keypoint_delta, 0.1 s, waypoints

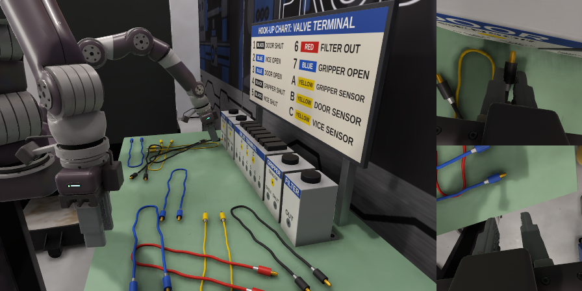R -193 284 374, 0 100 0, 7 0 -100, 30. L -22 394 1151, 32 94 8, 23 1 -97, 15. Base. Camera 448, 0 35 94, 100 1 0

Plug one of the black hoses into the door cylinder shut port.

R499500500501500499501500499 L506500502499498514506499486 B500500499
